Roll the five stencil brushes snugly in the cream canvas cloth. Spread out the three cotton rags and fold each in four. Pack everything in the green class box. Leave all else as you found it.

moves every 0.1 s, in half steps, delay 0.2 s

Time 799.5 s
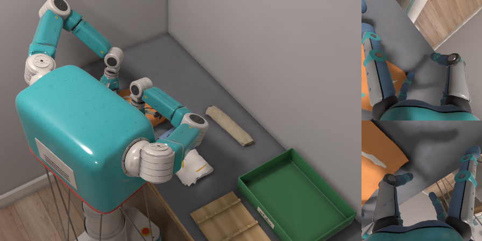C549 R460864548478596482426471440050t500468623i593500611m500531623r408500612e518807503 L427863590477595481426470440049t500531623i596500609m500469623r408500612e387764612

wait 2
R500498500
R500496500 Lt500496500m500504500
R501488498 L497488501501498498500t500497500m500505499
R502478494503500499500 L497476503503496497500t500492498i499500501m500513496r498500498e488478498
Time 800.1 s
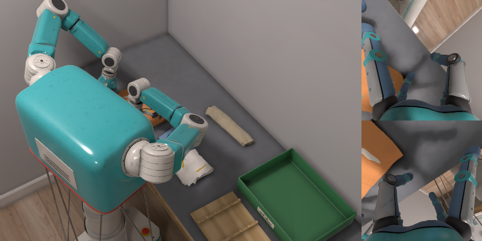C549 R458863547478596482426471440050t500468623i593500611m500531623r408500612e518808503 L425862589477595481426470440049t500531623i596500609m500469623r408500612e385763612

R504468489503500497500e510496495 L497462508506492496500t500498500i501500499m500503499r496500496
R507460486503500497500e514492496 L500456513506486494500t500494498i499500501m500508497r497500498
R516456484504502495500 L504462520506478494500t500502501i501500499m500495502r494500494
R527452482506504494500 L510472525508472494500r497500497
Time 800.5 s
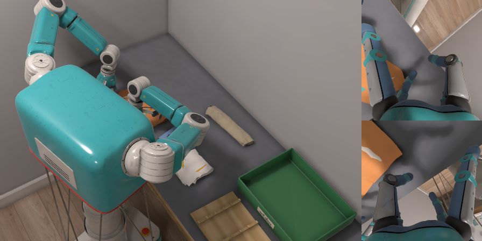C549 R459859546479596483425473439050t500468623i593500611m500531623r408500612e519807502 L425858591479596483427473437035t500525622i595500609m500477621r408500613e382759612

R541456478510504495500 L518480527510468497500r497500498
R550462477510506495500 L520484528510466497500
R555466477510508495500 L521488526508466496500i502500498
R555470475510506497500 L519490524506466496500
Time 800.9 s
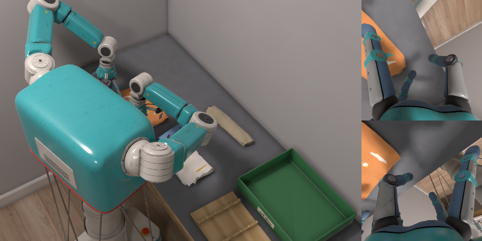C549 R465850542482598488423478440050t500468623i593500611m500531623r408500612e527803500 L427852596486598485440480423040t500527623i595500610m500473623r404500609e378755611

R555472475510506497500 L520494522506466496500r499500499
R557470477512508496500 L521496520505466498500
R557472477510508495500 L521498518503466497500
R557476475510506497500 L522498516503466497500
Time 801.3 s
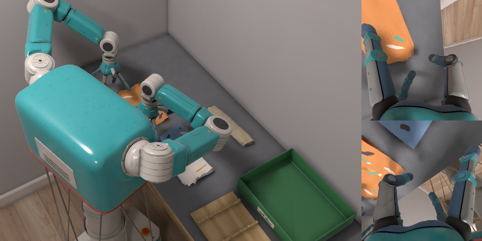C549 R477843537484599497420485442050t500468623i593500611m500531623r408500612e539801493 L432850601492599488461486409041t500527623i595500610m500473623r405500610e377755611

R560480474509506499500 L522500516503466499500
R560484474509508499500 L523500514501466498500e516500501
R560486474507508498500 L523502514501466498500
R559486476507506498500 L521502514501466498500
